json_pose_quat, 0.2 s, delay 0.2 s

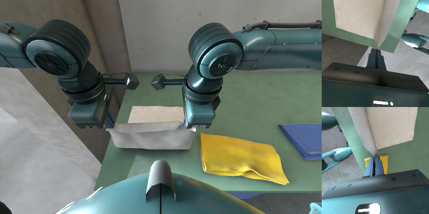R 327 -77 1005, 14 0 -99, 99 -1 14, 4. L 324 141 1010, 14 0 -99, -99 0 -14, 3. Base. Head 0 45. Camera 111 0 1286, 71 0 -71, 0 -100 0
{"right": {"position": [0.327, -0.077, 1.005], "rotation": [0.048, 0.710, 0.701, 0.049], "gripper": 0.004}, "left": {"position": [0.324, 0.141, 1.010], "rotation": [0.051, -0.706, 0.704, -0.049], "gripper": 0.003}, "base": [0.000, 0.000, 0.000], "head": [-0.001, 0.787]}

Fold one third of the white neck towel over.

{"right": {"position": [0.299, -0.077, 0.980], "rotation": [0.033, 0.710, 0.702, 0.034], "gripper": 0.000}, "left": {"position": [0.295, 0.141, 0.985], "rotation": [0.036, -0.707, 0.705, -0.034], "gripper": 0.000}, "head": [-0.001, 0.786]}
